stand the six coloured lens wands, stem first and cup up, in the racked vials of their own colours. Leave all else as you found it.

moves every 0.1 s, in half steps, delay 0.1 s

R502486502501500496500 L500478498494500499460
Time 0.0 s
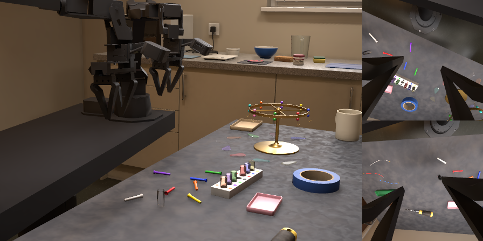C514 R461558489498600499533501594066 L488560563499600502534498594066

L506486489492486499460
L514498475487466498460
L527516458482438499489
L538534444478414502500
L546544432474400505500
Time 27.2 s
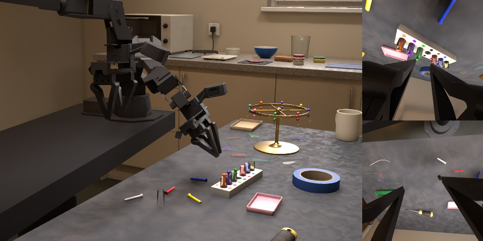C514 R461558489498600499533501594066 L520591529559579486528496596026

L464532523503526585500
L470532512499522563500
L476524502497516541500
L485506495494510521500
hold
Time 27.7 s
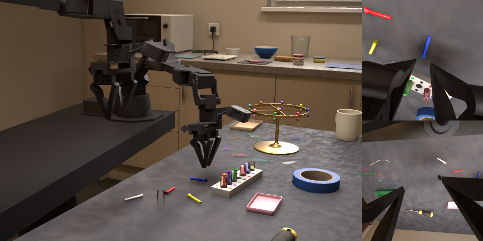C514 R461558489498600499533501594066 L513602536507599488542508591026

hold
L505480493
hold
L507480495496500499500
hold
hold
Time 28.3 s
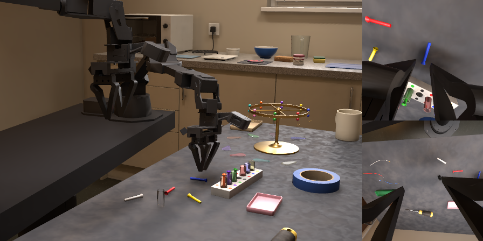C514 R461558489498600499533501594066 L512604535502599488543510590026

hold
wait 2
L502492489
L498506488496500499494
L496518489
L494520489498502498494
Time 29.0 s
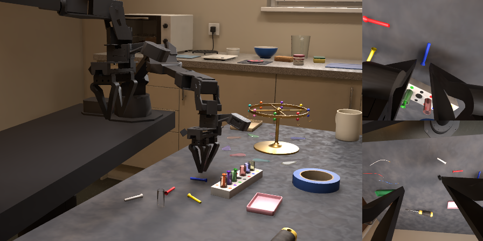C514 R461558489498600499533501594066 L512605535502599488543510590020

L494508489
L494500491
L497494492
hold
L499490494
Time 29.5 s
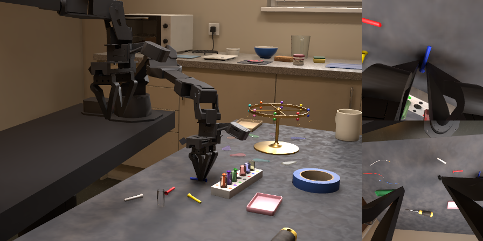C514 R461558489498600499533501594066 L511610535502599488544510589014

L499490494496500499486
hold
hold
hold
hold
hold
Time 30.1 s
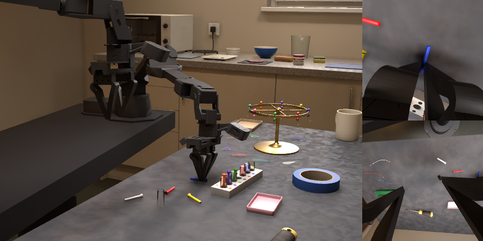C514 R461558489498600499533501594066 L511611535502599488543510590005

L508438490492496489500
L520390488487490476500
L543358490487476450500
L563332486483464422500
L571342487481458400500
L571356489477460388500
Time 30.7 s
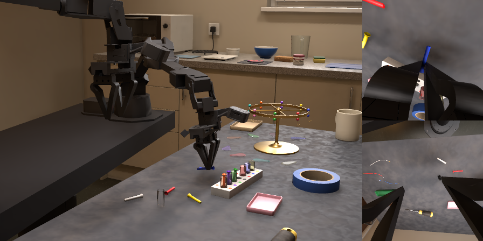C514 R461558489498600499533501594066 L517600536523597489533503594005

L577370490472470381500
L586378492470482380500
L593408497471496389500
L589440500478508404500
L571472499487516429500
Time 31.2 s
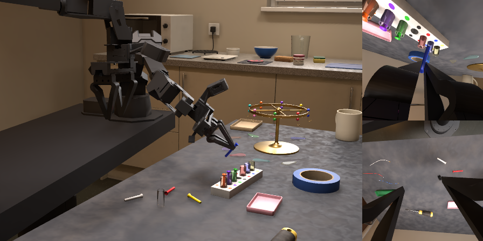C514 R461558489498600499533501594066 L533585536585552491511500599005

L553496498495516452500
L535500500
L518492497499506486500
L508484497
hold
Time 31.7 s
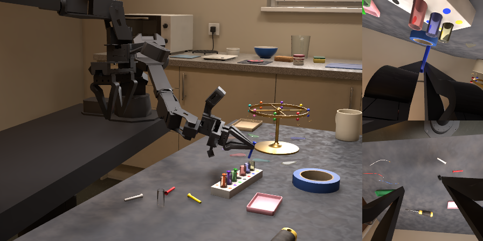C514 R461558489498600499533501594066 L542585536596522482518499598005

hold
hold
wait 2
L501470496493504497500
L499464492491506496500
L497484492493508497500
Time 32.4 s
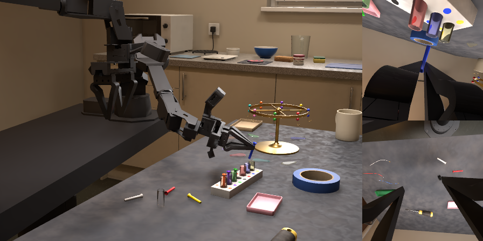C514 R461558489498600499533501594066 L542585536596521481519499598005

L499504494497506496500
L497514494498506498500
L495516495
L495510497498504498500
hold
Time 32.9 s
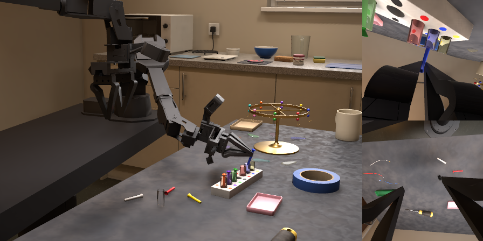C514 R461558489498600499533501594066 L541590535595521478523499597005

hold
hold
L499484496498502498513
hold
hold
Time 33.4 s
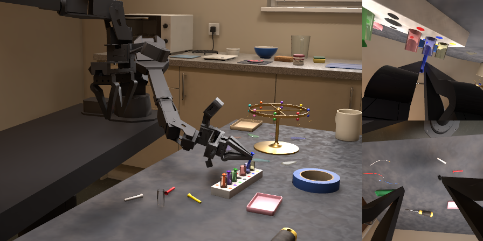C514 R461558489498600499533501594066 L541592535595521477524499597016

hold
hold
hold
hold
hold
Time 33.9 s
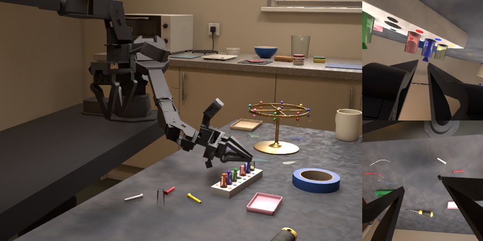C514 R461558489498600499533501594066 L541592535595522477524498597018

hold
R516504509509522494460 L502436491489500496500
R528524519517548495460 L501398494483500495500
R549546532528578497460 L493370516486496501500
R562562537535596500500 L480354548494494509540
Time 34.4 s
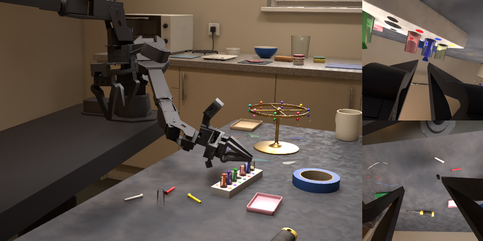C514 R463559491500600503542498591066 L541592535595522476524499597018

R569572544537608503500 L462366590506490521540
R572576548538612507489 L448384624514488530531
R571578552539612511500 L442402647515486538500
R571578554539610513500 L444414659514486542500
R565580557538608517500 L445426665512486545500
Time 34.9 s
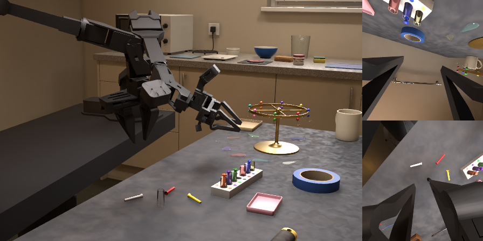C514 R475574500505597525592486537025 L534574553592537485518495598066

R562582558536604520500 L447432664508486545500
R561582554532596520500 L448438670504484546500
R558578550528582519500 L448440670501486547500
R546566540519560515500 L446448660496488545500
R536546530514538508500 L449456642493488540500
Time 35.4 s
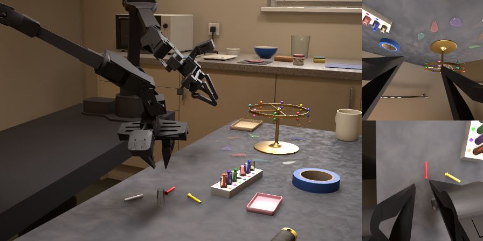C514 R486593510514591539593501464025 L522565585576566498512490599066

R524522520507520503500 L456466614490490532500
L465474586490492524500
R514490512 L477480553
R514484510503500495500
hold
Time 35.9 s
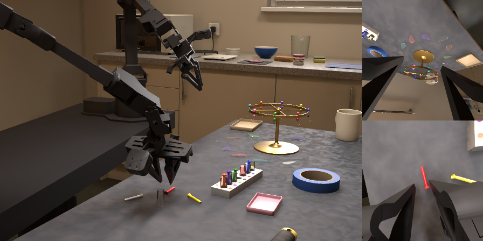C514 R489602513515590540586509449025 L514560606559581499508495600066

hold
hold
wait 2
R513498504501500494500
R514512499501500494494
R514522497499500494500
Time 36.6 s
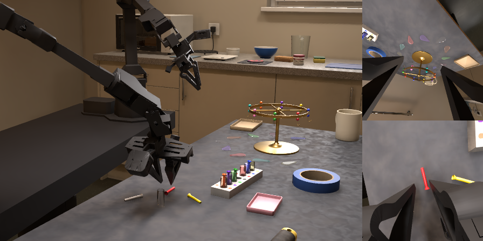C514 R490602513515590540586509449025 L513560607558581499507496600066

R511526496499500494494
R509520496
R508510499
R506500499
R506496499
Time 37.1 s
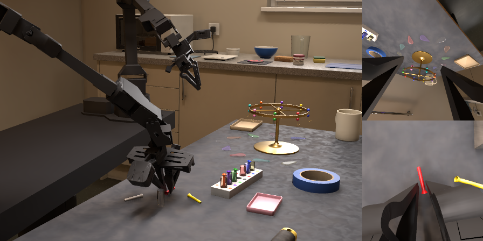C514 R491608513516590540586507449013 L513560607558581499507495600066

hold
R506496499502500498487
hold
hold
hold
hold
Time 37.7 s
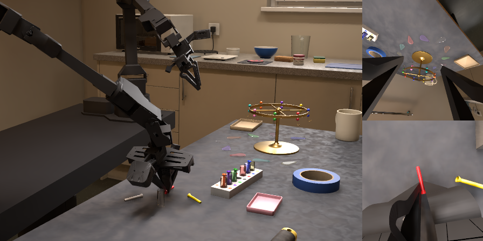C514 R490608513516590540586507450005 L513560607558581499507495600066

hold
R519452505497492484500
R531412515491480471500
R555384520475456454500
R579372530460436440500
R592396536444422437500
R596422535432418439500
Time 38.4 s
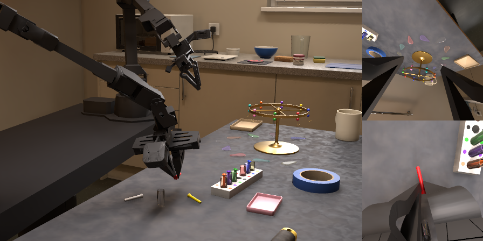C514 R497598515525592531595484472005 L513561607558581499507495600066

R600442536422420443500
R600450536417424446500
R603444538413426445500
R603442540409430446500
R603448540405436446500
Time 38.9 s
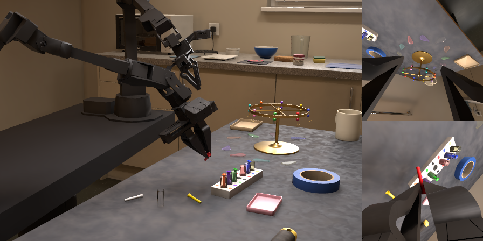C514 R515590521549587502579455541005 L513561607558581499507495600066

R601454540403442447500
R595464539407448448500
R586470537414456453500
R569480530432468462500
R551486521450480473500
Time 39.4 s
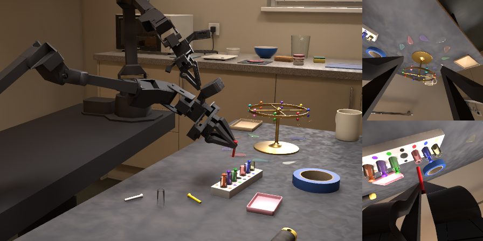C514 R532589528577559478542479588005 L513561607558581499507495600066

R531484513472488481500
hold
hold
hold
hold
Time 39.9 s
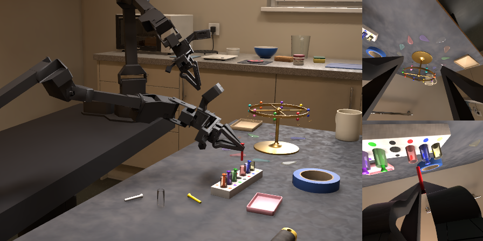C514 R537591529583549474534492594005 L513561608558581500507495600066

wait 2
R510474498501504492500
R512480490498508490500
R512486488498510490500
R513488492
R511494496
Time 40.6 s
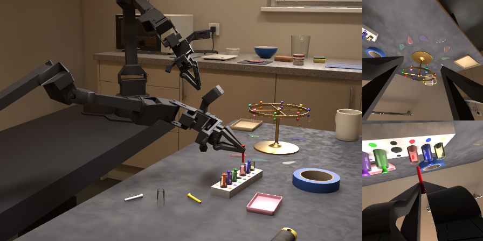C514 R537592528583547471537493593005 L513561608558581500507495600066

R512498498
R512500498
R512496500
R512486500
hold
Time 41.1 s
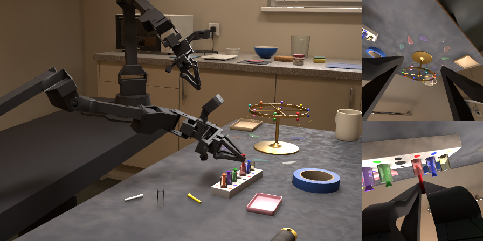C514 R537598527583547469538494592005 L513561608558581500507495600066

hold
hold
R510468498504500491513
hold
R510470498503500493500
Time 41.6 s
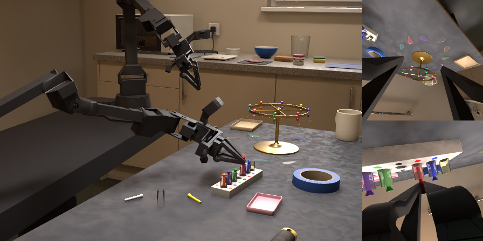C514 R537599527583547469538493592007 L513561608558581500507495600066

hold
hold
hold
hold
hold
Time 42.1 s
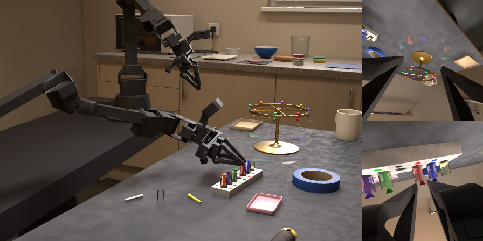C514 R537600527583546470538493592018 L513561608558581500507495600066

hold
hold
hold
hold
hold
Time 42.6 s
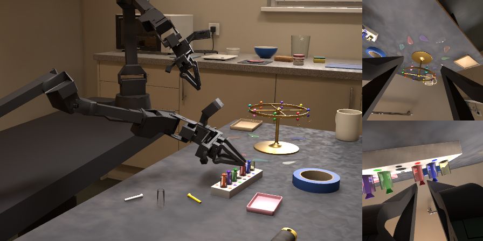C514 R537600527583546470538493592018 L513561608558581500507495600066

R513426502506500489500
R514392501506498487507
R503370493491492498500
R490362481470482512500
R472382469445470533500
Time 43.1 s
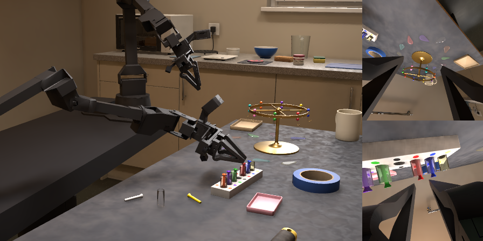C514 R537596527584546470536495593025 L513561608558581500507495600066

R458410461430458550500
R450432458423450559500
R448444461424444563500
R446456461427440564500
R444464464431434568500
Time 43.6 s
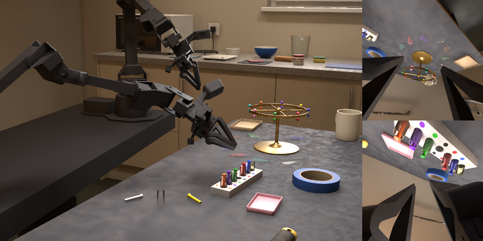C514 R529588521574560468497550586025 L513561608558581500507495600066

R443472466435430569500
R445476465442426570500
R445480467448422569500
R445484467454418570500
R447488465462414568500
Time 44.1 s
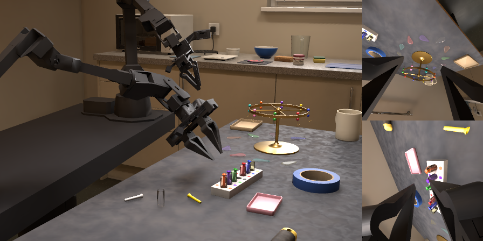C514 R516591515553578466429563533025 L513561608558581500507495600066

R448494463468412569500
R452502462475416564500
R457510463482426558500
R466522472488444545500
R476530482494462534500
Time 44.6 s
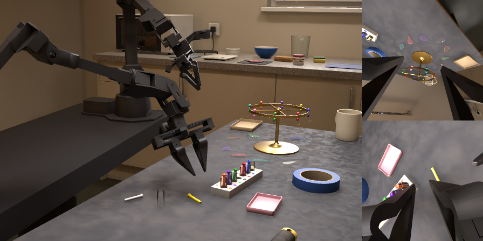C514 R505599507529591469408517466025 L513561608558581500507495600066

R488524490497480519500
hold
R499500496
hold
hold
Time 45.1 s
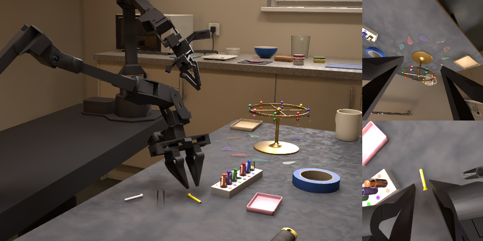C514 R501605505519594470413502450025 L513561608558581500507495600066

hold
R506488497
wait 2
R509498494
R513508494501502496494
R513518492
R512520490501502496494
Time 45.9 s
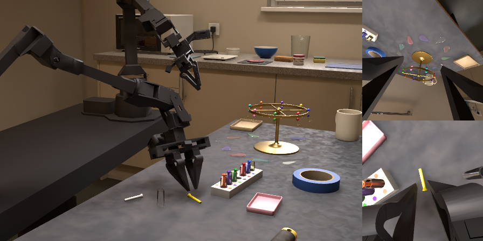C514 R501607505519594470413502450019 L513561608558581500507495600066

R508514490
R507508493
hold
hold
hold
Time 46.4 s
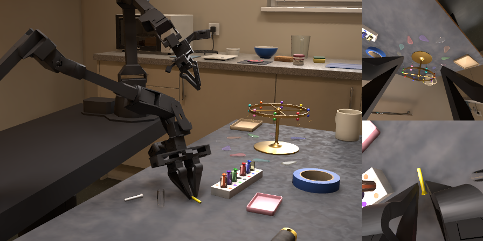C514 R502611504519594470413502450013 L513561608558581500507495600066

R508490497499502496487
hold
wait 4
R513450504506504487500
R520410510511512473500
R542374527524532453500
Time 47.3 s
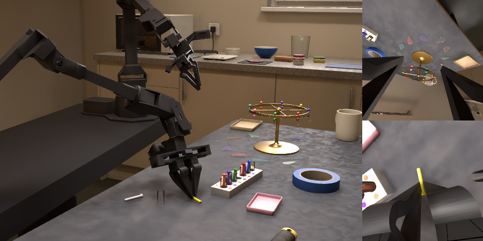C514 R502611504519593470413502451005 L513561608558581500507495600066

R566350547537550434500
R579358563549564426500
R583374574557570424500
R585396576564572427500
R583414574567572433500
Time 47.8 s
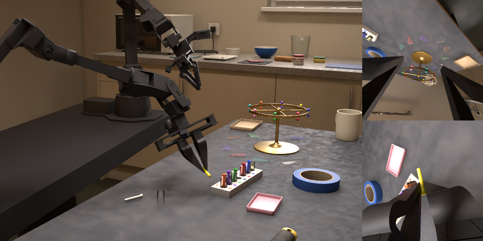C514 R511596510541588479409540491005 L513561608558581500507495600066

R584428570574570438500
R584442568579568443500
R586448568586564447500
R586448568592562448500
R586452568597558454500
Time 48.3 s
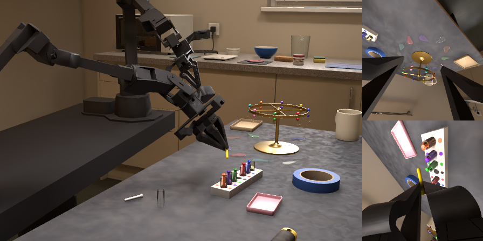C514 R526587523566574492444557561005 L513561608558581500507495600066

R585458566600554457500
R578468561597546462500
R571478554590538469500
R557490542569526477500
R542494529546516483500
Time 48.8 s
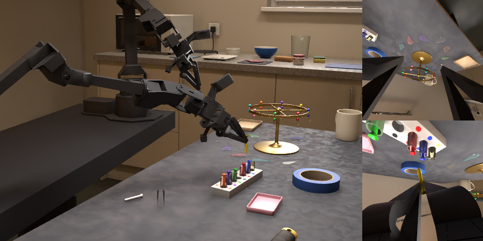C514 R540586535582557506487508599005 L513561608558581500507495600066

R529488515526508489500
hold
hold
hold
R510464498505502493500
